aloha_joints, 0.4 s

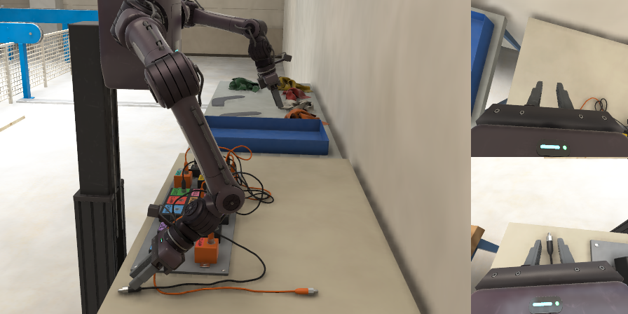R joints 62 62 -130 84 -70 2 103, 110 -468 28, -70 -15 -70, -21 98 0, 33. L joints 113 93 -122 117 -63 -17 -60, 439 422 252, 37 6 -93, 17 -99 0, 28. Torso joints 926. Base. Camera 385 -1541 670, -5 95 -31, 100 6 2
[1.966, 1.622, -2.138, 2.041, -1.091, -0.301, -1.046, 0.26, 1.085, 1.085, -2.262, 1.474, -1.218, 0.041, 1.792, 0.30, 0.926, 0.000, 0.000, 0.000]

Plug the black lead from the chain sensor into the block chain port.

[1.967, 1.621, -2.137, 2.042, -1.093, -0.301, -1.044, 0.26, 1.033, 1.049, -2.262, 1.422, -1.172, 0.048, 1.787, 0.30, 0.926, 0.000, 0.000, 0.000]
